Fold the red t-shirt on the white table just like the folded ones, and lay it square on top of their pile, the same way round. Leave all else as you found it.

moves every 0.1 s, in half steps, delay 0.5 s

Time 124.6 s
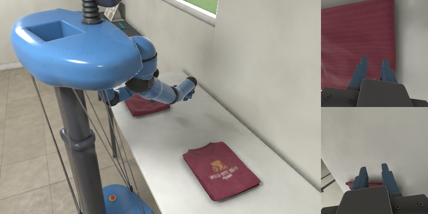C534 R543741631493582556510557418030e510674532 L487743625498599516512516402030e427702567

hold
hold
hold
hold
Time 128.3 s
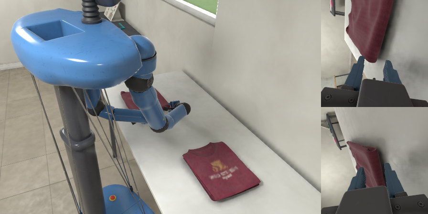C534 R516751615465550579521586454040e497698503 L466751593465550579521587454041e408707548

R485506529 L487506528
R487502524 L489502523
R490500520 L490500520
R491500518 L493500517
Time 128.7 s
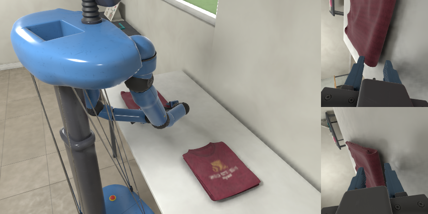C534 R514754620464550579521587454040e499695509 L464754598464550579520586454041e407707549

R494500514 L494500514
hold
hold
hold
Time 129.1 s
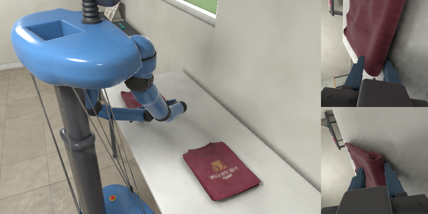C534 R511756627464550579521587454040e500690517 L461756605464550579521586454041e405707549

R500500500
hold
hold
R500500500500500500495 L500500500500500500493
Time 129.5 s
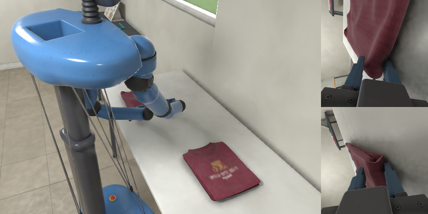C534 R509756630464550579521586454040e501687521 L460756607465550579521586454041e404707548

L500502500
hold
hold
hold
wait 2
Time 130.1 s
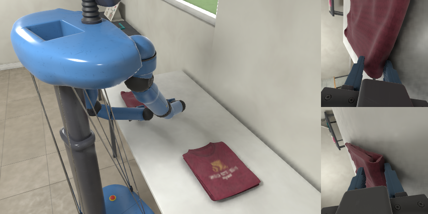C534 R509756630464550579521586454040e501687521 L460756607465550579521586454041e404707548

hold
hold
hold
hold
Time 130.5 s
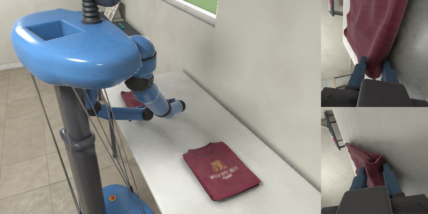C534 R509756630464550579521586454035e501687521 L460756607465550579520586454034e404707548

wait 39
R500500500500500500492 L500500500500500500494
R500502500
R500502500500500500490 L500502500500500500490
hold
R500502500 L499502498500500500490
R501502497500500500490 L501502497
R501502497500500500490 L499502498500500500491
R499502498500500500495 L500502500
R500500500 L500502500
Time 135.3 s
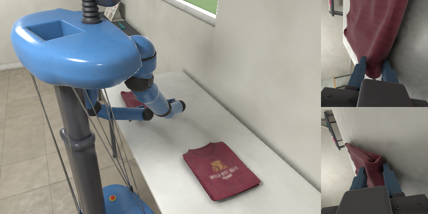C534 R509757630464550579521586454035e501687521 L460756607465550579520586454029e404707548

R500500500500500500495
R500500500500500500504 L499500498
hold
R500500500500500500490 L500500500500500500495
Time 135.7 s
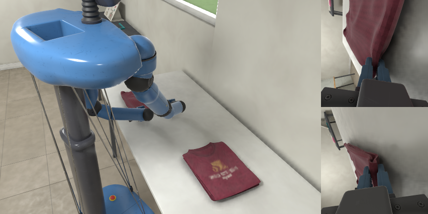C534 R510757630464550579521586454016e501687521 L460757607465550579521586454010e404707548

R500500500500500500494 L500500500500500500495
R500500500500500500494 L500500500500500500495
hold
hold
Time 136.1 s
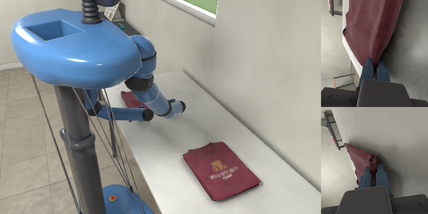C534 R510757630464550579521586454012e502686521 L460757607465550579521586454010e404707548

hold
hold
hold
hold
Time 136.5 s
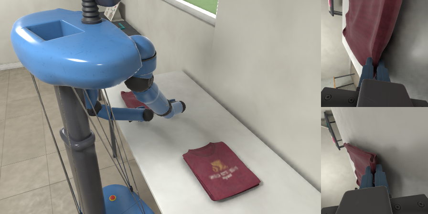C534 R510757630464550579521586454008e502686522 L460757607465550579521586454009e404707548

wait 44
R501498497
L500498500
R500500500
hold
hold
hold
hold
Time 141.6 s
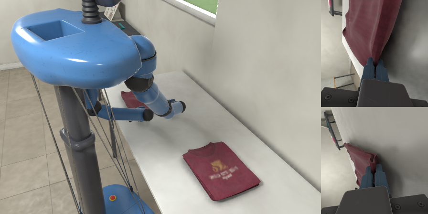C534 R510757630464550579521586454008e502686521 L460757607465550579521586454007e404707548

hold
R498486501 L499486503
R497474504 L496474506497500499500
R496466506497500499500 L495468507495500498500
R495462509 L495464507495498498500
R496458511497500499500 L495460509496498497500
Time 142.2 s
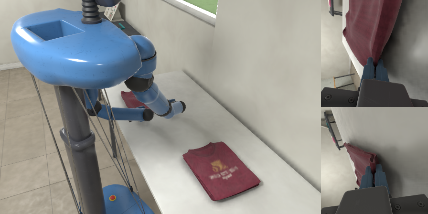C534 R510757630464550579521586454008e502686522 L460757607465550579521586454007e404707548

R495458509 L496458511496500497500
R494456512497500499500 L496454511495500498500
R494452512496500497500 L496450511495500498500
R494448512496500497500 L494450512
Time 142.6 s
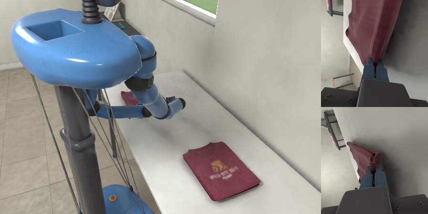C534 R509752631464552578521586453008e500689519 L459752608465553577521585452007e402707548

R495446513496500497500 L494448514497500499500
R494444516495500498500 L494444514495500498500
R493442517495500498500 L494442516495500498500
R493438519495500498500 L495440518496500497500
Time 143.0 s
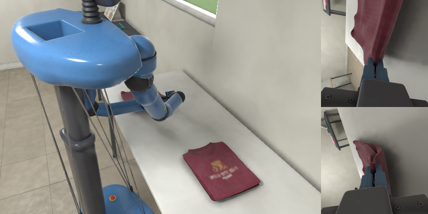C534 R508742633465554577522584451008e498691517 L458742611466557575523582448007e401707548

R495438518495500498500 L493438519496500497500
R494438516495500498500 L493438517497500499500
R493440517496500497500 L494440516497500499500
R494440516496500497500 L496440515
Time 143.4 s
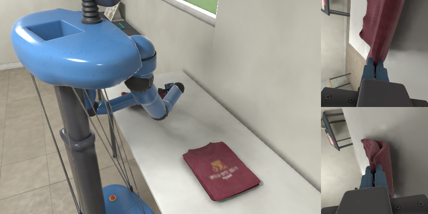C534 R507730636466557575524582448008e497690518 L457730614467560573524580445007e401707547

R498442514 L496442515
R499444512497502499500 L496444515500500500500
R498444510497502499500 L497444517497502499500
R500446509497504499500 L497446517498504501500
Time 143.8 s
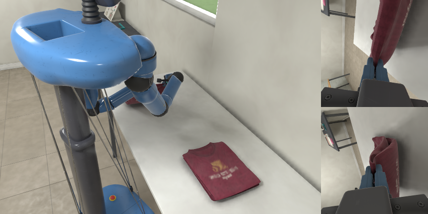C534 R506717640467561572525580445008e497687522 L456717618468563571525578443007e403707548

R500450509497504499500 L496450515500504500500
R499452507497504499500 L496452515500504500500
R501454506500506500500 L498454514500504500500
R503458505500506500500 L499458512500504500500
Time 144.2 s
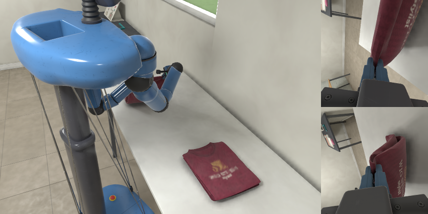C534 R505705643469563571525578443008e497684527 L455705621469564571526577442007e409707551

R502464504 L499464512502504499500
R501478502500502500500 L499478507
R500492500
hold
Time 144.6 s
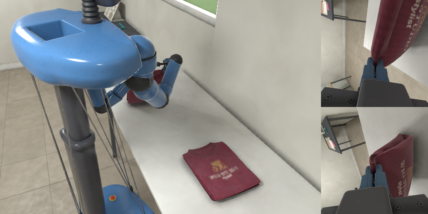C534 R505694645471564571524577440008e498680530 L454694625472564571524576440007e415706554

hold
hold
hold
hold
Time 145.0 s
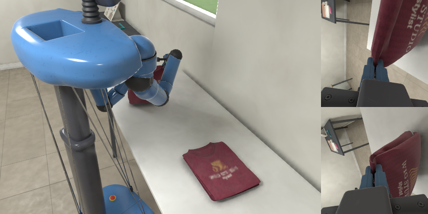C534 R505688646473564572522577440008e498678532 L454688627473564572523577440007e419706557

R501498497
hold
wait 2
L501498497
R500492500e501492502 L502492499e500492500
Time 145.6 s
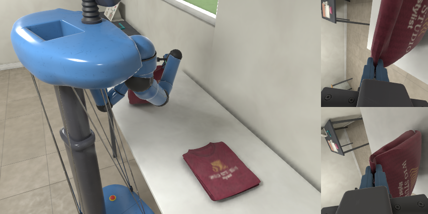C534 R505688646473564572522577440008e498678532 L454688627473564572523577440007e419706557

R500480500e501478502 L500478500500502500500e500480500
R500464500e500466500 L499464498e500466500
R499452498e501458502 L499454498e504458503
R499446498e502454504 L499448498e509456505
R499454498e501458502 L499454498e505458502
R500458500e501458502 L500458500e503460501
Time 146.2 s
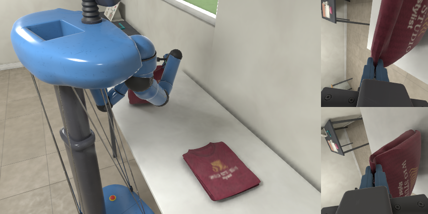C534 R506687645473564572522577440008e498678532 L454687627473564572523577440007e419705557

R500460500e500460500 L500460500e501460502
R500460500e500460500 L500460500e500460500
R499460498e500460500 L499460498e500460500
R499458498e500460500 L499460498e500460500
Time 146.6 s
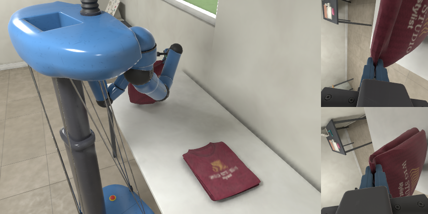C534 R506677646473564572522577440008e498669533 L454677627474564572522577440007e420697557

R499460498e500460500 L499460498e500460500
R500466500e499460498 L499464498e496460497
R500476500e498466496 L500476500e491464495
hold
